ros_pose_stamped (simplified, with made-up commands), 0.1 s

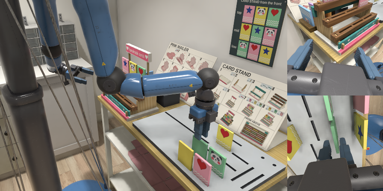R 368 -443 131, 0 0 -100, -99 10 0, 22. L 304 376 119, 65 -71 -25, -76 -62 -19, 94. Base. Camera -253 -914 666, 54 72 -44, 80 -61 -1
right_pose: {position: {x: 0.3678, y: -0.4427, z: 0.1315}, orientation: {x: -0.669, y: 0.743, z: 0.000, w: 0.000}}
right_gripper: {position: 0.0219}
left_pose: {position: {x: 0.3042, y: 0.3762, z: 0.1191}, orientation: {x: 0.689, y: -0.390, z: 0.580, w: 0.191}}
left_gripper: {position: 0.0940}
base: {forward: 0.0000, left: 0.0000, turn_left: 0.000}

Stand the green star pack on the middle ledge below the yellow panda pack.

right_pose: {position: {x: 0.3679, y: -0.4427, z: 0.1262}, orientation: {x: -0.669, y: 0.743, z: 0.000, w: 0.000}}
left_pose: {position: {x: 0.3042, y: 0.3760, z: 0.1191}, orientation: {x: 0.689, y: -0.390, z: 0.580, w: 0.191}}
